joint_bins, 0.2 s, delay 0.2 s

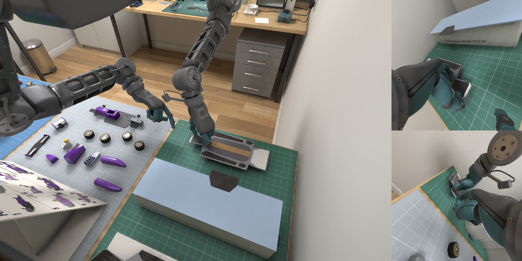R joints -26 14 -73 102 -74 -91 70, 118 -25 909, 18 -42 -89, 98 5 18, 0, tips 33 78 95, 29 110 121, 6 40 64, -10 38 58. L joints 41 30 -106 109 1 -61 76, 281 -5 880, -8 5 -100, -84 53 9, 22, tips 17 -23 106, 16 -76 109, 6 -44 74, -10 -40 66. Torso joints 730. Base. Camera 468 -461 1470, -27 62 -74, 92 38 -2

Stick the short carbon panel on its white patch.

128 128 128 128 128 128 128 0 128 128 128 128 128 128 128 128 128 128 128 128 130 126 129 127 136 126 125 16 128 128 128 128 129 127 128 128 128 128 128 128 128 128 128 128
